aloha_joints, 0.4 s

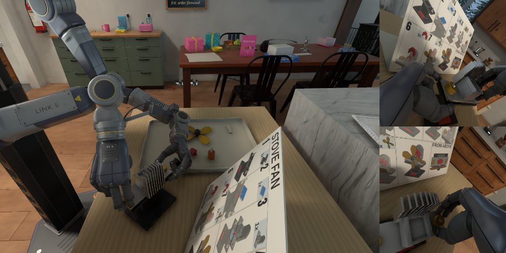R joints -3 45 -52 69 -3 -105 97, 541 -58 114, 0 1 -100, 60 -80 0, 24, tips 13 28 125, 24 67 125, 6 67 126, -10 42 56, -22 42 51. L joints 12 30 -4 35 92 -72 -30, 561 61 83, -19 -97 -17, -98 19 0, 28, tips 17 -19 124, 16 -79 125, 7 -45 63, -10 -43 56, -22 -42 51. Torso joints 663. Base. Camera 801 -249 497, -37 74 -56, 90 45 -1
[0.206, 0.525, -0.063, 0.614, 1.602, -1.250, -0.518, 0.30, 0.017, -0.019, 0.124, 0.016, -0.079, 0.125, 0.007, -0.045, 0.063, -0.010, -0.043, 0.056, -0.022, -0.042, 0.051, -0.058, 0.777, -0.901, 1.207, -0.058, -1.841, 1.687, 0.25, 0.013, 0.028, 0.125, 0.024, 0.067, 0.125, 0.006, 0.067, 0.126, -0.010, 0.042, 0.056, -0.022, 0.042, 0.051, 0.663, 0.000, 0.000, 0.000]

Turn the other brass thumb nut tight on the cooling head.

[0.207, 0.527, -0.064, 0.611, 1.601, -1.252, -0.517, 0.14, 0.021, -0.053, 0.113, 0.019, -0.045, 0.115, 0.007, -0.044, 0.063, -0.011, -0.043, 0.056, -0.021, -0.042, 0.051, 0.223, 0.674, -1.084, 1.467, -0.011, -1.544, 1.181, 0.15, 0.015, 0.032, 0.125, 0.024, 0.061, 0.125, 0.006, 0.061, 0.126, -0.010, 0.040, 0.066, -0.021, 0.039, 0.060, 0.663, 0.000, 0.000, 0.000]
